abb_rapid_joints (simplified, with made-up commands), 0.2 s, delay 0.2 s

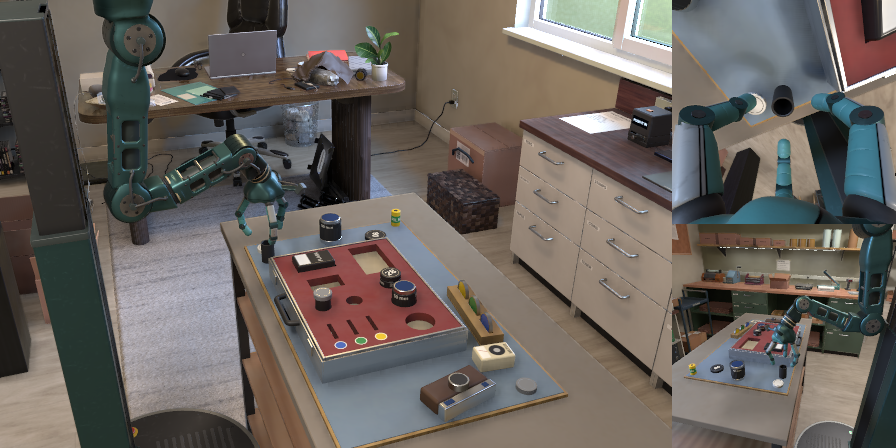R joints -8 -16 126 17 -74 155, 334 67 95, 0 0 -100, -83 -55 0, 74, tips 0 -45 152, 39 22 152, -39 23 152. Torso joints 773. Base. Camera 15 -1437 885, 28 85 -45, 95 -32 -1
MoveAbsJ [-8.3,-16.0,126.2,16.5,-73.8,155.2], v10, fine, tool0;
g_MoveTo 73.5;
Set_thumb [0.0,-45.1,152.1];
Set_index [38.9,22.5,152.2];
Set_middle [-39.1,22.6,152.0];
Set_torso [772.5];
Set_base [0.0,0.0,0.0];

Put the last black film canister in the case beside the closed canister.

MoveAbsJ [-8.2,-16.6,120.9,17.3,-68.3,153.5], v150, fine, tool0;
g_MoveTo 50.7;
Set_thumb [0.0,-35.6,152.1];
Set_index [29.2,16.8,152.2];
Set_middle [-30.9,17.6,152.1];
